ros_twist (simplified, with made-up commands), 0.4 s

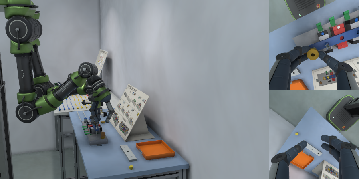R 403 -359 1041, 0 0 -100, -71 70 0, 35, tips 0 -27 145, 12 25 147, -12 25 147. L 431 -10 913, -2 -3 -100, 46 89 -4, 20, tips 0 17 145, 12 -19 146, -12 -21 147. Base. Camera 172 -1632 1453, 29 94 -21, 96 -29 0

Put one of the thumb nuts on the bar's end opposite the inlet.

right_twist: {linear: {x: 0.000, y: 0.000, z: 0.000}, angular: {x: 0.00, y: 0.00, z: 0.00}}
right_gripper: {position: 0.035}
right_thumb: {thumb_x: 0.000, thumb_y: 0.000, thumb_z: 0.000}
right_index: {index_x: 0.000, index_y: 0.000, index_z: 0.000}
right_middle: {middle_x: 0.000, middle_y: 0.000, middle_z: 0.000}
left_twist: {linear: {x: 0.002, y: 0.001, z: -0.016}, angular: {x: 0.00, y: 0.00, z: 0.00}}
left_gripper: {position: 0.005}
left_thumb: {thumb_x: 0.000, thumb_y: 0.000, thumb_z: 0.000}
left_index: {index_x: 0.000, index_y: 0.000, index_z: 0.000}
left_middle: {middle_x: 0.000, middle_y: 0.000, middle_z: 0.000}
cmd_vel: {linear: {x: 0.000, y: 0.000}, angular: {z: 0.000}}
